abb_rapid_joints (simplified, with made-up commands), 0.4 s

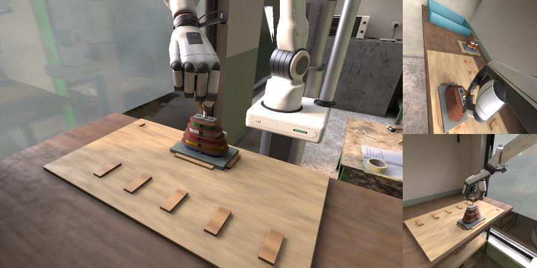R joints 27 6 109 22 71 -112, 553 -100 151, 0 0 -100, 70 72 0, 0, tips 24 50 155, 26 79 157, 9 63 89, -14 60 80, -31 59 72. Torso joints 459. Base. Camera 1054 184 380, -77 -44 -47, -51 86 1
MoveAbsJ [27.1,5.9,108.5,21.9,71.3,-112.3], v10, fine, tool0;
g_MoveTo 0.3;
Set_thumb [24.4,49.8,154.8];
Set_index [25.8,79.4,157.3];
Set_middle [9.3,63.5,89.2];
Set_ring [-14.1,60.4,80.2];
Set_little [-31.3,59.0,72.5];
Set_torso [458.6];
Set_base [0.0,0.0,0.0];

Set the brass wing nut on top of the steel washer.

MoveAbsJ [27.2,6.1,109.2,23.1,70.9,-113.1], v20, fine, tool0;
g_MoveTo 0.0;
Set_thumb [25.3,56.5,151.7];
Set_index [26.5,73.7,154.6];
Set_middle [9.3,63.5,89.1];
Set_ring [-14.3,60.7,80.0];
Set_little [-30.8,59.0,72.3];
Set_base [0.0,-0.1,0.0];
